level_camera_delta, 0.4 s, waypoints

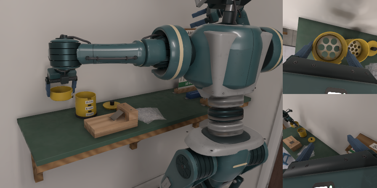R 268 56 1273, -84 40 36, 21 -36 91, 110. L -344 383 1020, -19 94 29, 83 0 56, 100. Base. Camera 524, 2 35 94, 100 -5 0

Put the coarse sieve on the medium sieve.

R500500500 L517484513501553500488
